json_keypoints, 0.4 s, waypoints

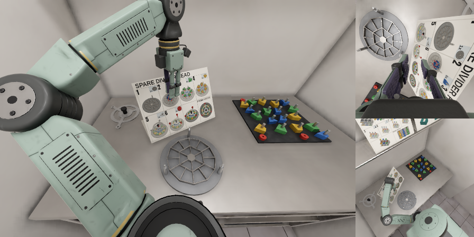R 659 15 267, 0 0 -100, 80 59 0, 30. Base. Camera 239 -1 508, 73 -2 -68, -2 -100 0
{"arm": {"points": [658.7, 14.9, 387.4, 638.9, -0.3, 267.4, 679.1, 29.4, 267.4]}, "base": [0.0, 0.0, 0.000]}

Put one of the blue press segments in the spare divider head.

{"arm": {"points": [658.5, 14.2, 387.6, 638.6, -0.9, 267.6, 678.9, 28.8, 267.6]}, "base": [-1.6, -44.2, 0.006]}
